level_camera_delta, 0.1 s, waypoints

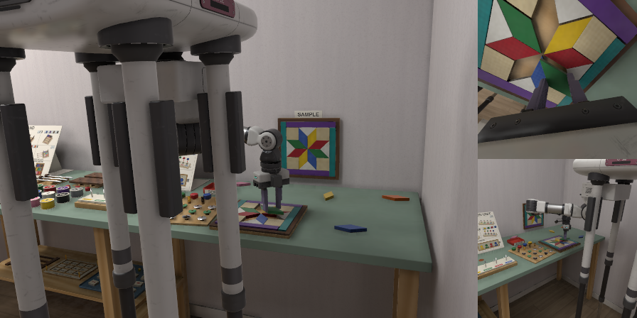R 92 420 1192, 0 100 0, 92 0 40, 37. Base. Camera 479, -1 21 98, 100 4 0

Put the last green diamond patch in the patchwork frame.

R500511500500500500495 B500500500
